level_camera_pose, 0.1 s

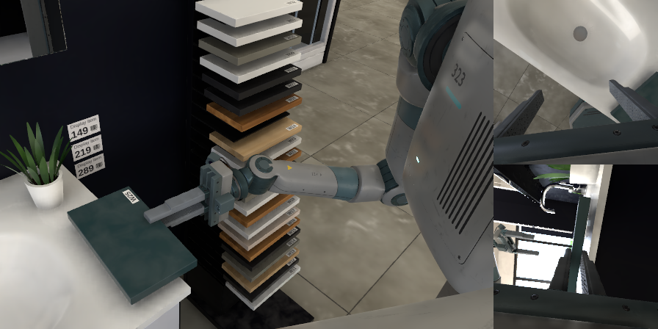R -116 575 554, -78 0 -63, 0 100 0, 18. L -307 383 263, 0 100 0, -3 0 100, 128. Camera 1343, 6 61 79, 99 -10 0
R471644388422500437500600500018 L423596316500600500497500600128

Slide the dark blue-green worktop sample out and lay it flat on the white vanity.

R468646388427500432500600500000
